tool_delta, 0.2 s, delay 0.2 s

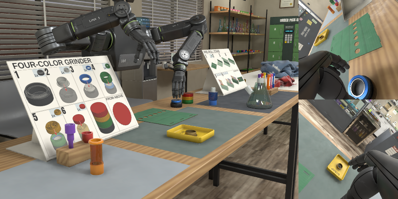R -11 72 1180, 0 100 0, 83 0 -56, 81, tips 13 -10 103, 18 89 104, 3 89 105, -11 90 102, -24 88 86. L 129 258 1531, 0 100 0, 20 0 98, 68, tips 13 1 105, 17 -79 105, 4 -80 105, -10 -80 102, -23 -79 90. Base. Camera 319, 0 18 98, 100 0 0

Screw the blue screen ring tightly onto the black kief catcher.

R500500500 L499502503500500444473t500486500i500513500m500512500r500512500l500510502 B500500500
